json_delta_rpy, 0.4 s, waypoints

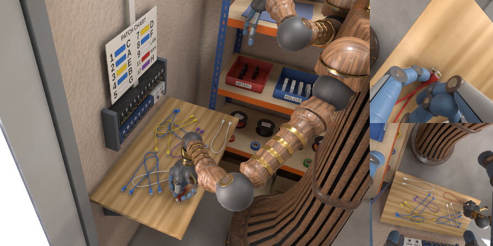R 356 -166 592, -19 15 -97, 43 90 5, 195, tips 0 -110 179, 109 0 179, 0 109 179, -109 0 179. L 530 361 32, 5 24 -97, 14 96 25, 0, tips 0 -19 149, 17 0 179, 0 24 111, -18 0 179. Base. Camera 266 1226 1254, 22 -72 -66, -94 -34 5

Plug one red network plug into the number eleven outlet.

{"right": {"thumb": {"thumb_x": 0.0, "thumb_y": 0.1, "thumb_z": 0.0}, "index": {"index_x": -0.1, "index_y": 0.0, "index_z": 0.0}, "middle": {"middle_x": 0.0, "middle_y": -0.1, "middle_z": 0.0}, "ring": {"ring_x": 0.1, "ring_y": 0.0, "ring_z": 0.0}}, "left": {"position": {"x": 1.2, "y": -4.3, "z": -6.8}, "rotation": {"roll": 24.6, "pitch": -2.8, "yaw": -6.0}, "thumb": {"thumb_x": 0.0, "thumb_y": -6.8, "thumb_z": -9.2}, "index": {"index_x": 0.1, "index_y": 0.0, "index_z": 0.5}, "middle": {"middle_x": 0.0, "middle_y": 2.0, "middle_z": 2.6}, "ring": {"ring_x": -0.3, "ring_y": 0.0, "ring_z": -0.1}}, "base": {"forward": 0.0, "left": 0.1, "turn_left": 0.0}}
